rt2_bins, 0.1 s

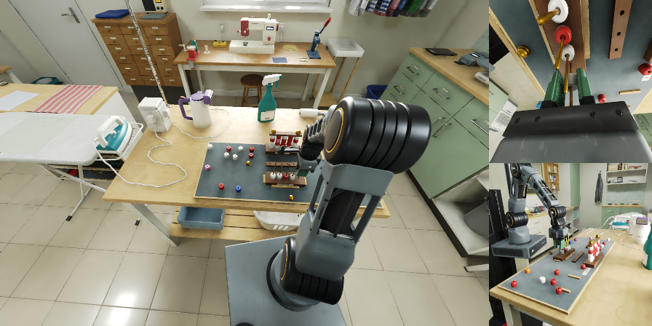R 407 -147 92, 0 0 -100, 97 -23 0, 23. Base. Camera 16 154 672, 63 -10 -77, -16 -99 0

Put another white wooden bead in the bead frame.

0 128 128 128 128 128 128 136 128 128 128
